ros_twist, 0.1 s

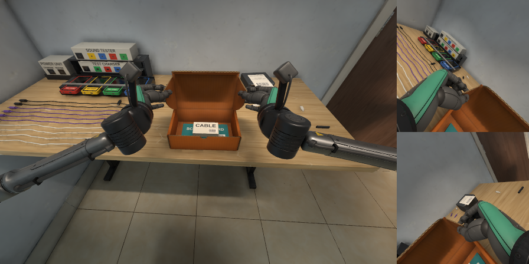R 596 -133 957, 79 53 -30, 56 -83 0, 0, tips 15 39 124, 21 52 125, 3 52 125, -12 51 122, -27 49 109. L 604 96 955, 75 -59 -30, -62 -78 -1, 0, tips 17 -39 124, 23 -53 125, 4 -52 124, -12 -50 121, -28 -51 110. Base. Head 0 31. Camera 195 0 1196, 71 0 -71, 0 -100 0

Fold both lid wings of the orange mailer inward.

right_twist: {linear: {x: -0.004, y: 0.010, z: 0.000}, angular: {x: 0.04, y: -0.04, z: -0.14}}
right_gripper: {position: 0.000}
right_thumb: {thumb_x: 0.000, thumb_y: 0.000, thumb_z: 0.000}
right_index: {index_x: 0.000, index_y: 0.000, index_z: 0.000}
right_middle: {middle_x: 0.000, middle_y: 0.000, middle_z: 0.000}
right_ring: {ring_x: 0.000, ring_y: 0.000, ring_z: 0.000}
right_little: {little_x: 0.000, little_y: 0.000, little_z: 0.000}
left_twist: {linear: {x: -0.007, y: -0.011, z: 0.001}, angular: {x: -0.03, y: -0.04, z: 0.13}}
left_gripper: {position: 0.000}
left_thumb: {thumb_x: 0.000, thumb_y: 0.000, thumb_z: 0.000}
left_index: {index_x: 0.000, index_y: 0.000, index_z: 0.000}
left_middle: {middle_x: 0.000, middle_y: 0.000, middle_z: 0.000}
left_ring: {ring_x: -0.001, ring_y: -0.015, ring_z: 0.003}
left_little: {little_x: 0.000, little_y: 0.000, little_z: 0.000}
cmd_vel: {linear: {x: 0.000, y: 0.000}, angular: {z: 0.00}}
head: {pan: 0.00, tilt: 0.00}
